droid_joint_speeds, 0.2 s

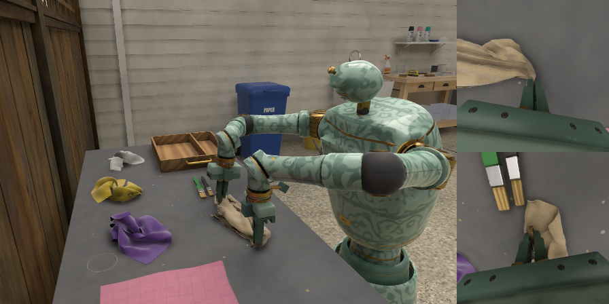R joints 102 39 -83 102 115 -110 4, 574 -170 31, 13 1 -99, -99 -7 -13, 7. L joints 124 27 -110 95 130 -91 91, 559 117 41, 0 0 -100, 1 100 0, 2. Torso joints 164. Base. Camera 886 816 563, -31 -89 -33, -94 33 0

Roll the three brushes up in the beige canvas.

[0.03, -0.01, -0.03, 0.00, 0.02, -0.04, 0.03, 0.96, 0.00, 0.00, 0.00, 0.00, 0.00, 0.00, 0.00, 0.97, 0.000, 0.000, 0.000, 0.00]
